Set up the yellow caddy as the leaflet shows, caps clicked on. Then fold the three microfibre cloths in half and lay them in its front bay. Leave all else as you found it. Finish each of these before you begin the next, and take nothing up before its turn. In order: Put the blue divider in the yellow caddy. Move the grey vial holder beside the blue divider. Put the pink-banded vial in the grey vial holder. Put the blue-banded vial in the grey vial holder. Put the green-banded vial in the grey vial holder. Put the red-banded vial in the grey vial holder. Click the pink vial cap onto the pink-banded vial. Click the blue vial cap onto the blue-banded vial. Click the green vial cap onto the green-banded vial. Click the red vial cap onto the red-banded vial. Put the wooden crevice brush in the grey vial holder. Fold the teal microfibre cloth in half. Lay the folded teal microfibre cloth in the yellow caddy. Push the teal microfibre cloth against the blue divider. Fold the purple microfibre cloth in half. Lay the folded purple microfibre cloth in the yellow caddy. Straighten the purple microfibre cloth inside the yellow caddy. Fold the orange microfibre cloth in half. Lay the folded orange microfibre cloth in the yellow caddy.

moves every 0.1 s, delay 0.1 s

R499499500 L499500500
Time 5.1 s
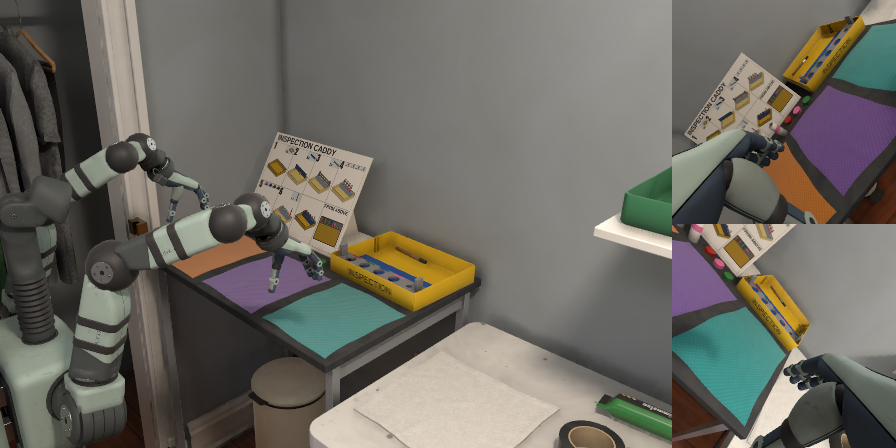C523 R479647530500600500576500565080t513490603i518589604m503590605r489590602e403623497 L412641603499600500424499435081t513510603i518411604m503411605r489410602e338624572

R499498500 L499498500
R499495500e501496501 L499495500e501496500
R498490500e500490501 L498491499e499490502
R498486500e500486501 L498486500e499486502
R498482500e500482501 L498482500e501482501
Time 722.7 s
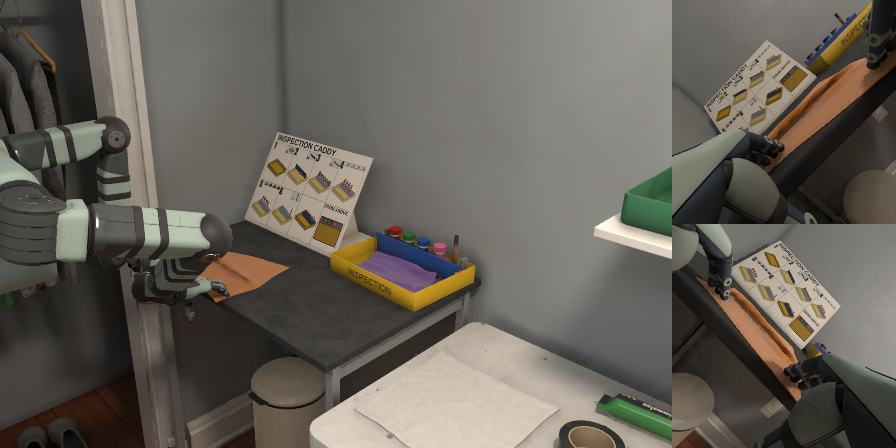C523 R421693588522590539565457563080t513489603i518589604m503592605r489590602e441618516 L398695620539590521435543437081t512511603i518411604m503408605r490409602e369592604

R498500498m500495501 L495501496m500505500
R497501498m500494501 L494500495m500506500
L494500495m500507501
R497500498m500493501 L494500495
L494501495m500506501
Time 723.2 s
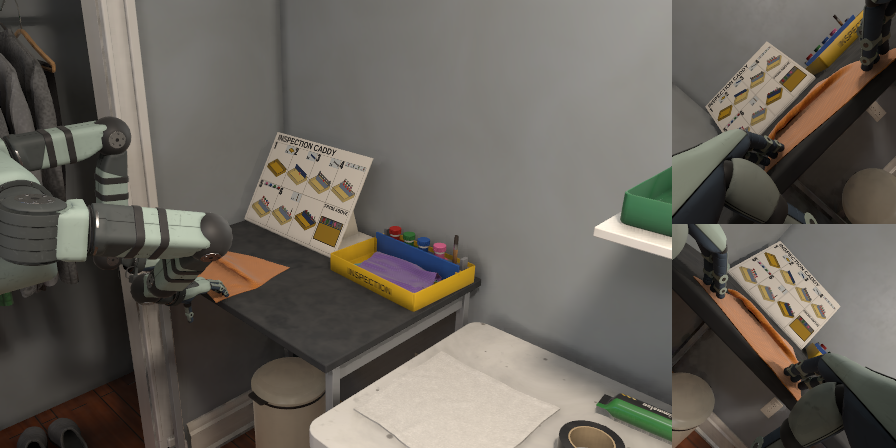C523 R421693588522590539565457563080t513489603i518589604m503592605r489591602e441618516 L395695618539590521435543437081t512511603i518411604m504409605r490410602e369593604

R498500498m500492501 L495501495m500507501
R498501498 L495500496
R498501498m501492502 L494500496
R498500497 L494501495
R497500497 L494501495m500506501
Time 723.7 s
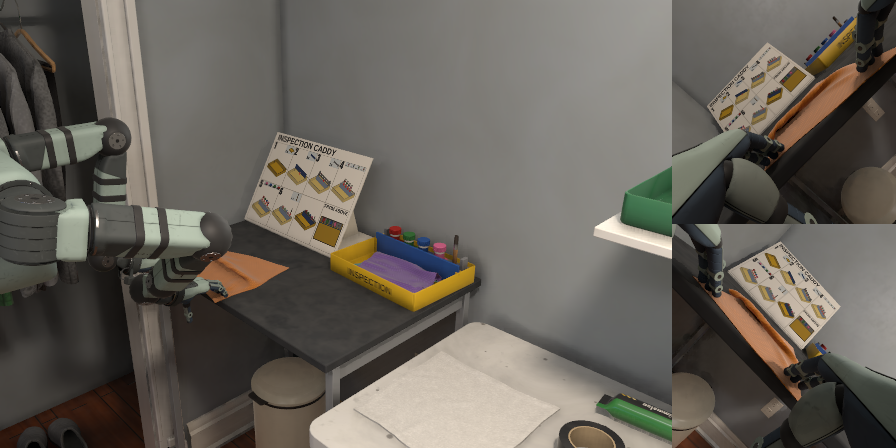C523 R420693587522590539565457563080t513489603i518589604m503591605r489590602e441618516 L393695616539590521435543437081t512511603i518411604m504410605r490410602e369593604

L494500495
R498501498m500492501 L494500495
R498501498m500491501 L495501495
L496501496
R498501498 Lm499507502
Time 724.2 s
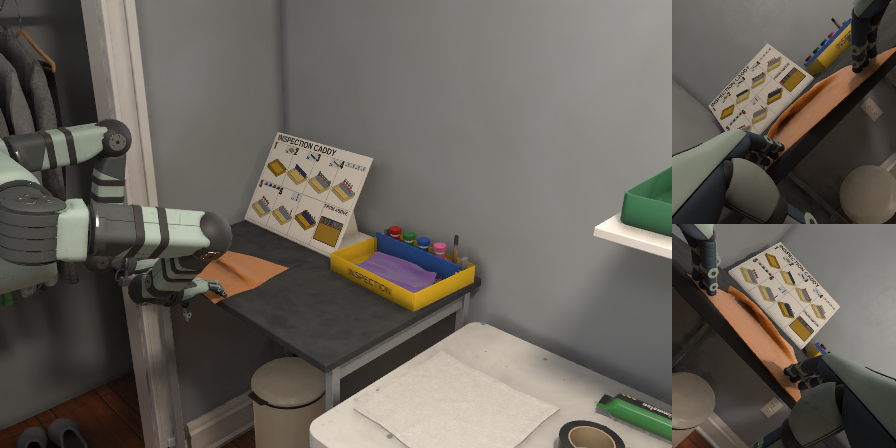C523 R420693587522590539564457563080t513489603i518589604m504591605r489590602e441618516 L391695614539590521435543437081t512511603i518411604m504410605r490410602e369594604

Rm499491501
L498501499
hold
hold
Rm500491501 L499499500
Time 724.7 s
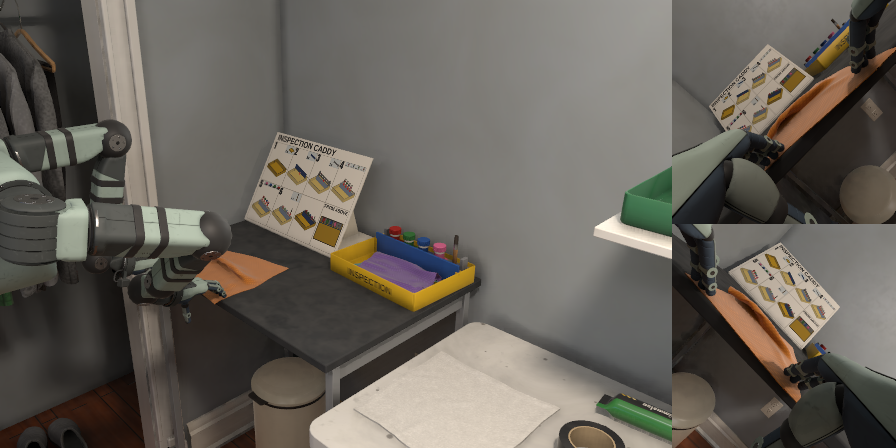C523 R419693587522590539564457563080t513489603i518589604m503590605r489590602e440617516 L390695613539589521435543437081t512511603i518411604m503409605r490410602e369594604

L499498500
Rm500490501 L500496500m500507500
L501495501
L504496504m500504500
L507497506m500499500
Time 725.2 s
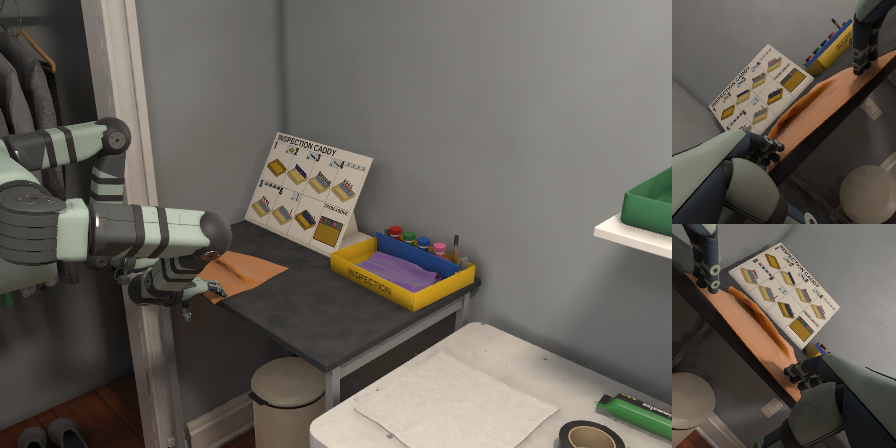C523 R419693587522590539564457563080t513489603i518589604m504590605r489590602e440617516 L391693614539590521435543437081t512511603i518411604m503416606r490410602e369592604

L508498506m500495500
Rm499491502 L507499506m500494499
L507499506
L507499505
L506501504
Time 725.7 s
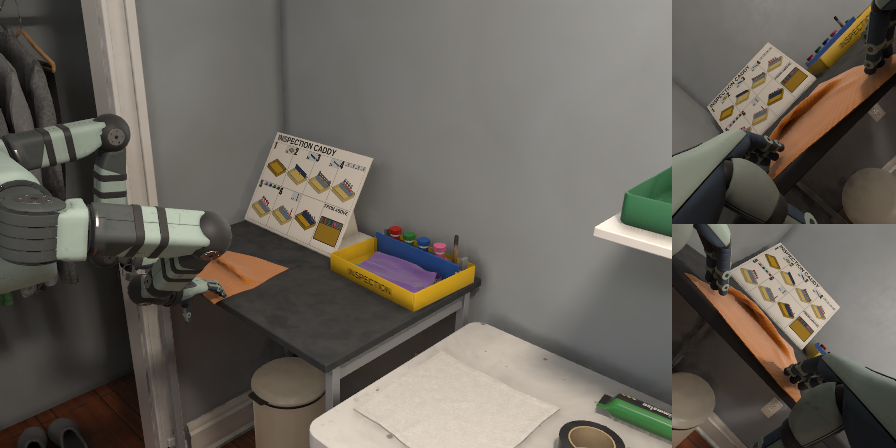C523 R419693587522590539564457563080t513489603i518589604m503590605r489590602e440617516 L395693617539590521435543437081t512511603i518411604m503411605r490410602e369591604

L504503503
L502504502
L501503501
hold
Rm500491501
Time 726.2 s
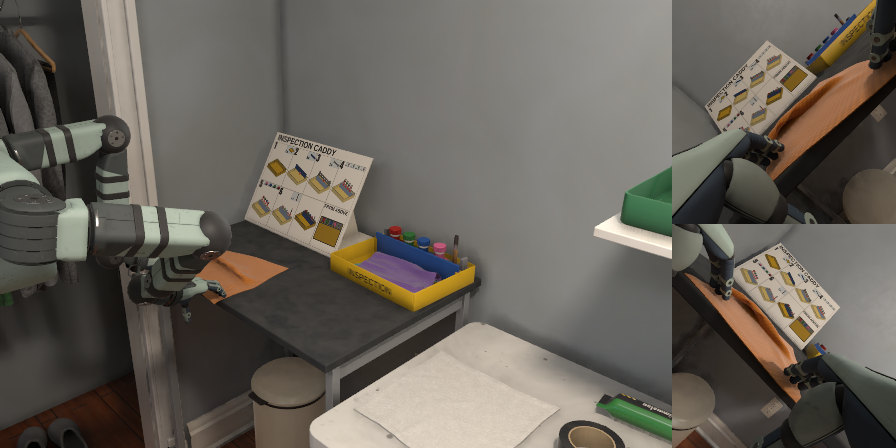C523 R419693587522590539564457563080t513489603i518589604m503590605r489590602e440617516 L397694619539590521435543437081t512511603i518411604m503411605r490410602e369592604

hold
hold
Lm500500501
L500501499
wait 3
L500501500m501500500
hold
hold
Rm500491500
L500501499
L499501498
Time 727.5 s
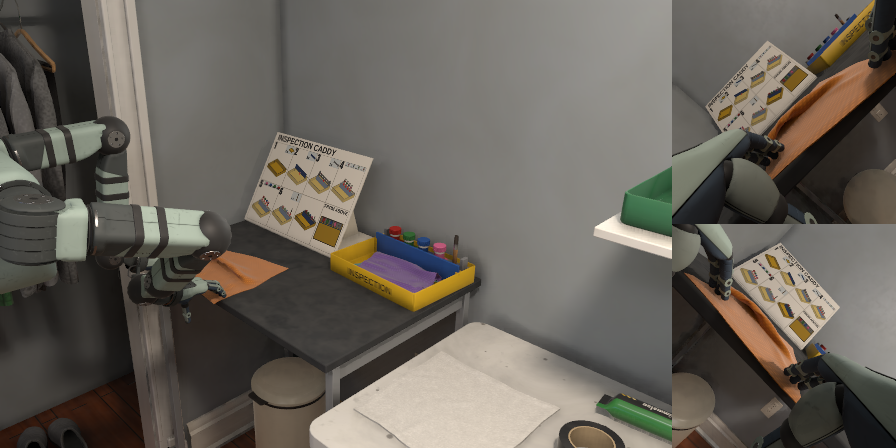C523 R419693587522590539564457563080t513489603i518589604m503589605r489590602e440617516 L397695619539590521435543437081t512511603i518411604m504410605r490410602e369592604

L498501497m500501501
Rm500492501 L497501496
Rm500492502 L496501495
L495501495m500504501
L495501495m500505501
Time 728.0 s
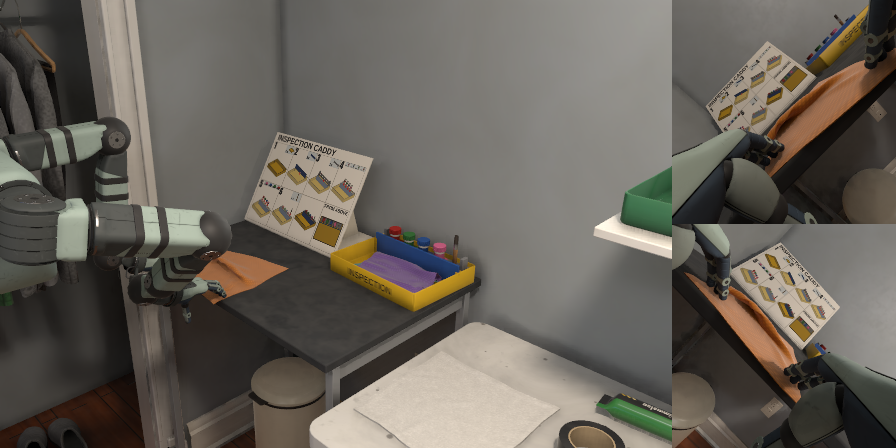C523 R419693587522590539564457563080t513489603i518589604m503589605r489590602e440617516 L396695618539590521435543437081t512511603i518411604m504407605r490409602e369593604

L495501495m500506501
R499501499 L495501495
L495501495m499506500
L495501495m499507500r500502501
L494502495
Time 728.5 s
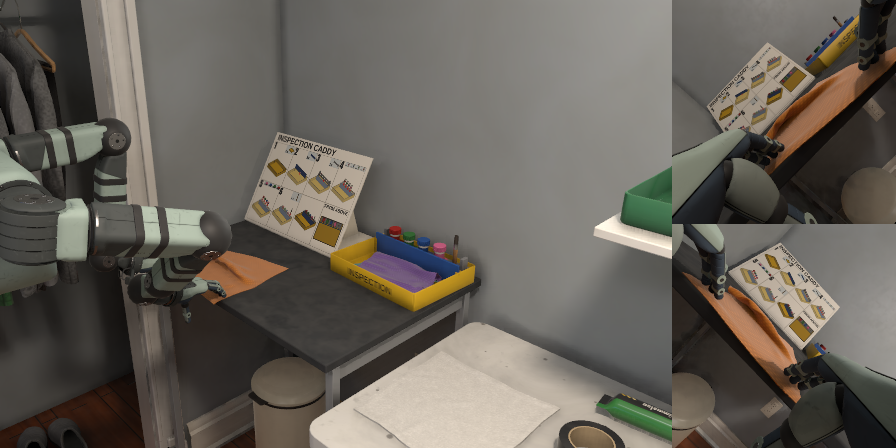C523 R419693587522590539564457563080t513489603i518589604m503589605r489590602e440617516 L394695616539589521435543437081t512510603i518411604m503408605r490409602e369593604

L494502495m500507501
Rm500493501 L494501495
L494501495
L495502496m500508502r499503501
hold
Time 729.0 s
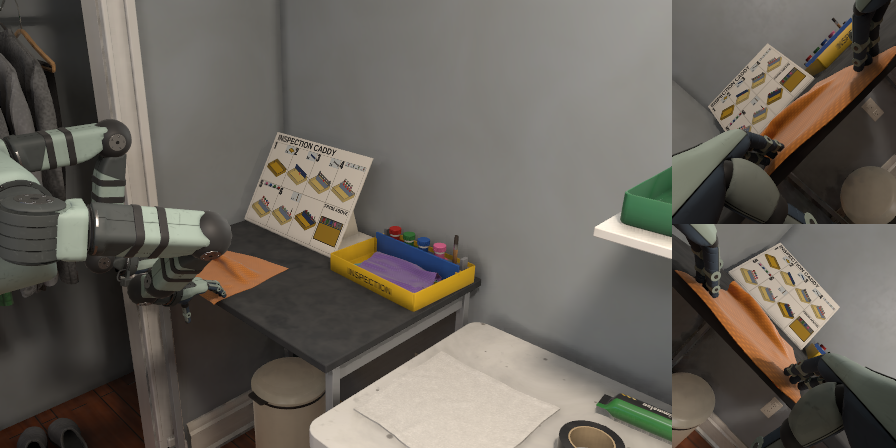C523 R419693587522590539564457563080t513489603i518589604m503589605r489590602e440617516 L392695614539589521435543437081t512511603i518411604m503409604r490409602e369594604

hold
Ri500499500 Lt500499500i500501500m500506501r500503501
R499500499 L498501498
R500499499t500502501i500499501m500496501r500498500 L499499499i500501501m500508501r500504500
R500498500m500495501 L499498500t500499500m500508501r500505500
R501497500i500498501m500498500 L500497500t500498501i500502501m500510501r500506500
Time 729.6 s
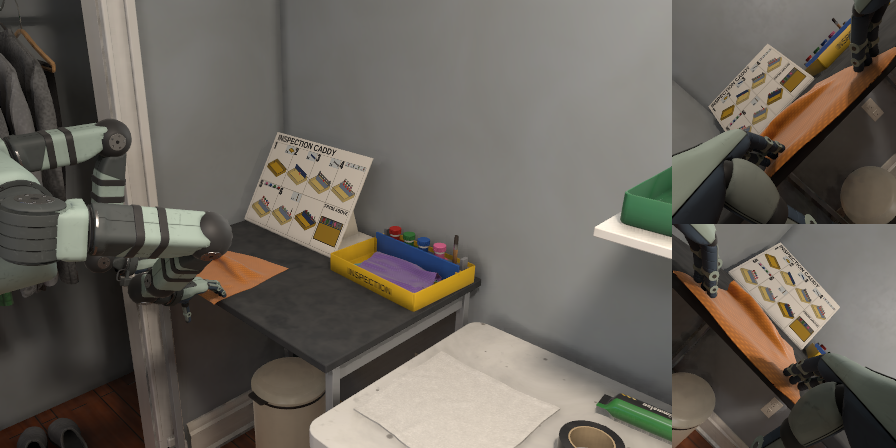C523 R420692587521590539564457564080t513490603i518589604m503588605r489589602e441617516 L392694615539589521435543437081t512509603i518412605m503411605r489411602e369594604

R503498501t500503501i500499500m500499500r500497500 L501498502
R504499502501501499500t500509502i500496501m500497500r500494500 L501499504m500507500r500501500
R504499503t500502501i500499500m500499500r500499500 L501500504500500499500t500498501i500501500m499502500r500501500
R504500504t500503501r500497500 L502500505m499499500r500499500
R504501503t500497499i500506498r500501500 L502500506i500501500m499499500
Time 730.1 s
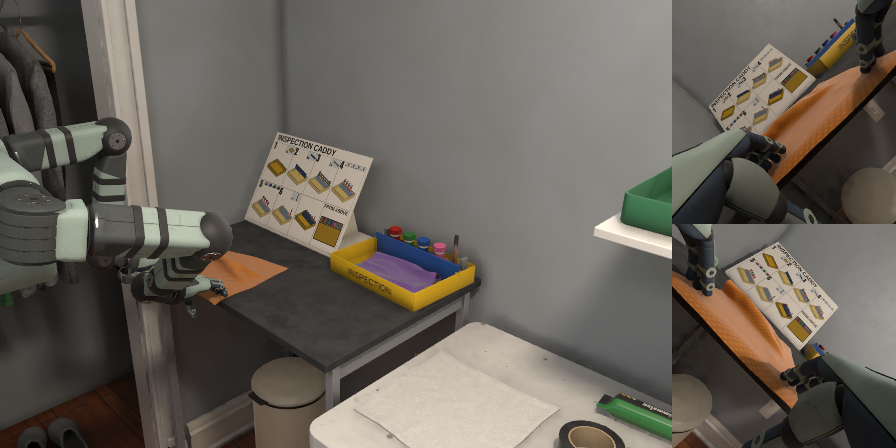C523 R421692588522589539565456563074t513496605i517581607m503585606r489585602e441617516 L392694616540589521435544437079t513507604i518415605m504417605r489416602e370593603

R504500503501500499500t500500499i500502499m500498500r500499500 L502500506501499500500t500498500i500502500m499500500r500501500
R505501503t500502500i500503499m500499500r500498500 L503500505t500497501m500502500r500504500
R504501504t500513502i500497501m500496500r500496500 L503500505t500491502i500505501m500504500r500507500
R504501502t500501500i500503499m500498500r500498500 L502499504500500499500t500498500i500502500m500502500r500502500
R505501502500500499500i500502499m500498500 L502500504t500495501i500503501m499502501r500502500
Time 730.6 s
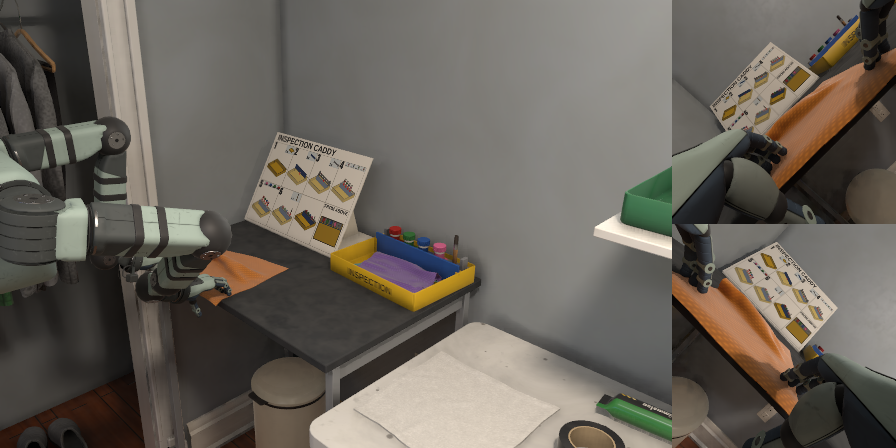C523 R424692590523589540564455562067t513501606i517580607m503583605r489581602e441617516 L394694619540589522436545437070t513501606i518419606m504419605r489420602e369593603

R505502503t500496499m500498500r500499500 L502500505t500505498i500498499m499501500r500499500
R505502503t500499499i500502499m500498500 L502500505501500500500t500502499i500501499
R505502503500500500500 L503501506t500501500i500499500m500502500r500502500
R505503503t500502499i500503498m500498500r500498500 L503500505500500499500t500487501i500507501m500505500r500505500
R505502503500500500500t500506501i500504499m499497500r500497500 L503500504t500498500i500503500m500501501r500502500
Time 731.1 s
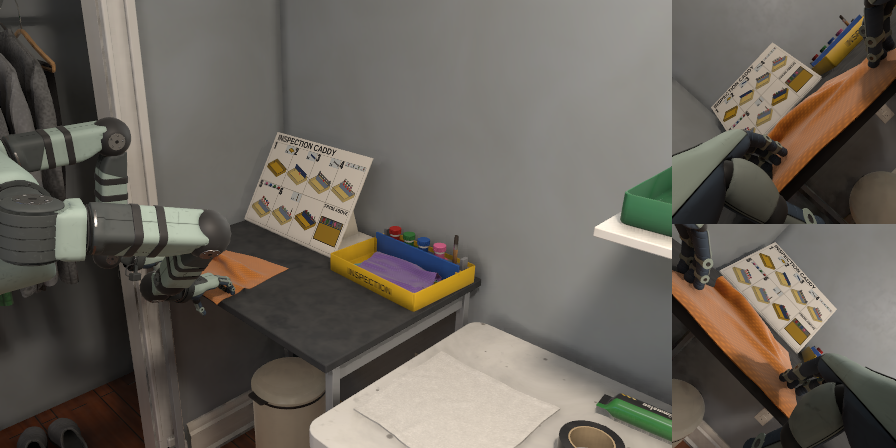C523 R426692592525588541563453562068t513499604i518579607m504580605r490580602e441617517 L395693622541588523437546438069t513502605i518419606m504422605r490421602e370593603

R506502503t500518500i500497500m499494500r500496500 L504500504500500500500t500500499
R506502504500501500500t500502500i500505498m499498500r500498500 L505500504t500503498i500500499m499500500r500501500
R506502503500501500500i500502498m499501501 L505500504500500500500t500499499m499500500r500501500
R505502503500500500500i500501498 L504499504501500499500t500494500i500504500m499504500r500504500
R504500502t500499500i500497498m500500502r500497500 L503498503t500499500i500501500m500501501r500501500
